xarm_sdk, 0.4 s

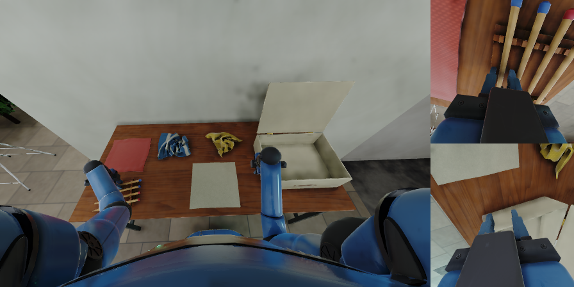R 447 -235 185, 27 -3 -96, 96 0 27, 40. L 445 564 28, 0 0 -100, -98 -21 0, 28. Base. Camera 104 -3 874, 60 -3 -80, -4 -100 0
right.set_servo_cartesian([446.7, -235.1, 184.6, 164.3, 1.9, 89.3])
right.set_gripper_position(364)
left.set_servo_cartesian([444.6, 563.9, 28.3, -179.9, -0.3, -77.9])
left.set_gripper_position(249)
base.move(0.0, 0.0, 0.0)

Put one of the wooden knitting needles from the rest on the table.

right.set_servo_cartesian([446.6, -235.3, 184.6, 164.3, 1.9, 89.3])
left.set_servo_cartesian([444.7, 563.8, 27.8, -179.8, 0.2, -77.9])
left.set_gripper_position(68)
base.move(-0.1, 0.2, 0.0)
